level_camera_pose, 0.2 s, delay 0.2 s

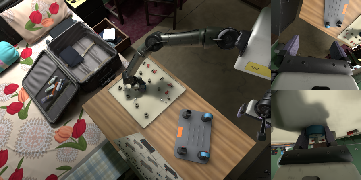R -140 1273 637, 50 87 -3, 6 0 100, 49. L 364 833 238, 0 100 0, -88 0 48, 94. Base. Camera 1299, -14 89 43, 99 15 0
R465818409550587497506500600049 L591708309500600500412500548094 B500500500

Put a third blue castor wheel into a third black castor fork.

R466808408546589499503500600039
